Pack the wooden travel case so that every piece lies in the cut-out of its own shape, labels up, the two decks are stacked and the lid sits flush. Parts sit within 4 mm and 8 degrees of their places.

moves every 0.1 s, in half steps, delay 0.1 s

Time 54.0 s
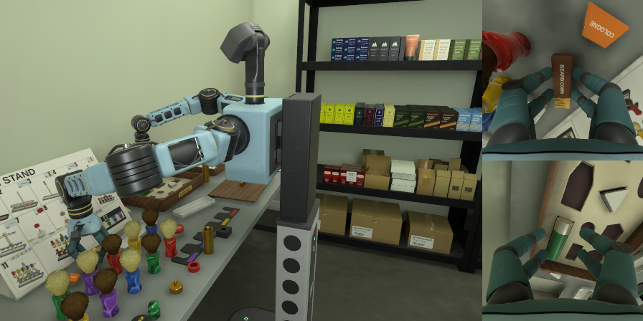C518 R399613563500600500600500500047t519468631i519531631m481531631r481469631e468540593 L394629442508600501402508480023t519519631i519480631m481480631r481519631e448550396

R511504521500472500500 L503448512499500506500
R508502513500482500500 L507442505497500510500
L506438501498500514500
L506436503
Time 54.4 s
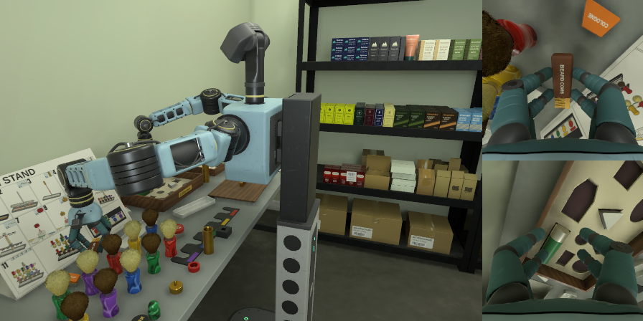C518 R400614566500600500598500518047t519468631i519531631m481531631r481469631e469541596 L394620444504600501402504480023t519519631i519480631m481480631r481519631e450549395

R504498501 L509434505
L519424520498502502500
L534414534498506500500
L557418557498510500500
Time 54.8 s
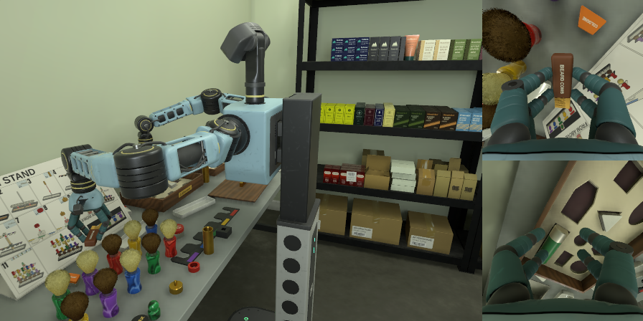C518 R400614566500600500598500519047t519468631i519531631m481531631r481469631e469541596 L395611444500600500402500480023t519519631i519480631m481480631r481519631e452549394

L576432575500514500500
L592450590500516500500
L596462595500516498500
L601468599500516498500
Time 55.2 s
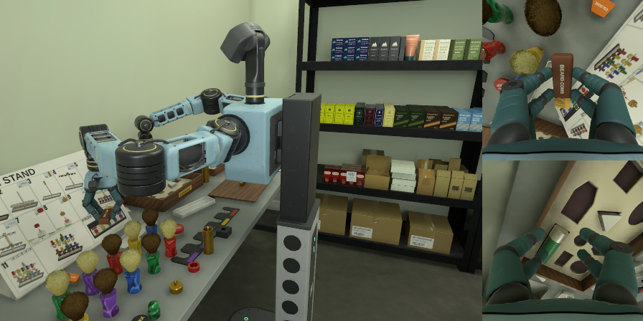C518 R401614566500600500598500519047t519468631i519531631m481531631r481469631e469541596 L404600454499600500401499486023t519519631i519480631m481480631r481519631e452548394

L601472600502518498500
L598474595502516498500
L591476588502516498500e451458544
L575480571502512498500
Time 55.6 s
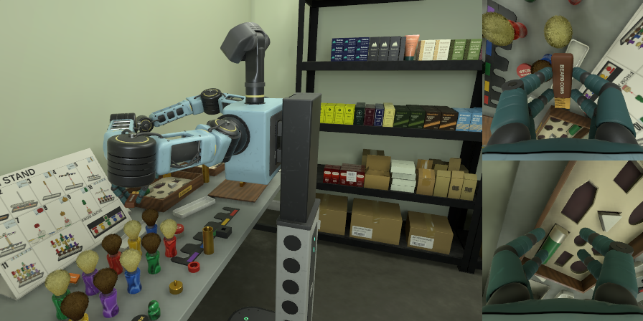C518 R400614566500600500598500519047t519468631i519531631m481531631r481469631e469541596 L419595469499600499400499494023t519519631i519480631m481480631r481519631e446544398

L557484555500510498500
L536490534
hold
L511498507
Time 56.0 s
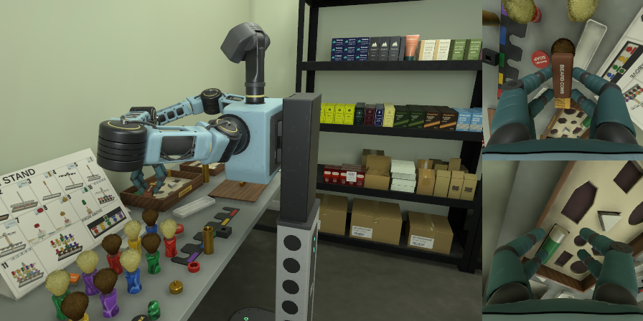C518 R401614567500600500598500519047t519468631i519531631m481531631r481469631e469541596 L429593479499600499400499500023t519519631i519480631m481480631r481519631e439538404

L506500503502500498500
L504500501
hold
B500499499
